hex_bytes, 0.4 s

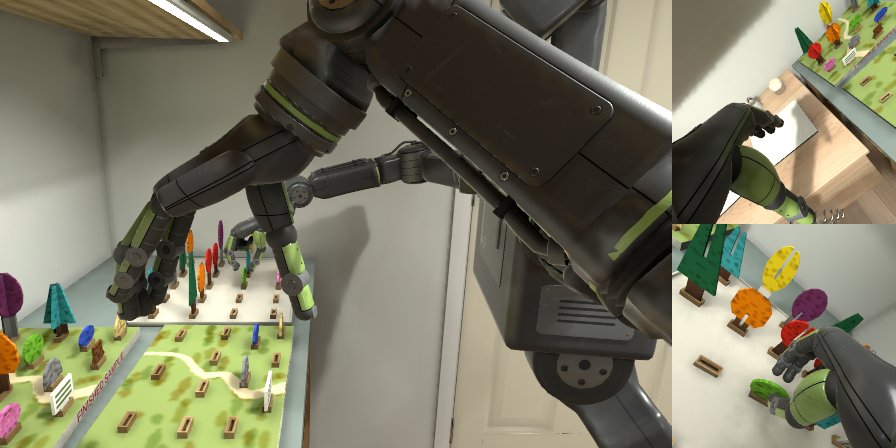R -213 380 1111, -13 99 -2, -99 -13 -6, 20, tips 15 28 124, 24 63 125, 6 63 125, -10 41 66, -21 39 60. L -78 141 335, 0 100 0, 99 0 -13, 96, tips 15 12 123, 21 -106 124, 4 -106 125, -13 -107 122, -28 -104 102. Base. Camera 1282, 1 24 97, 100 -2 0

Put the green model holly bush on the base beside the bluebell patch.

7F17EB87E800800800E3A8028358008017B48028007B1802800800800800800800800800800800800800000800800800800800800800800800800800800800800800800800800
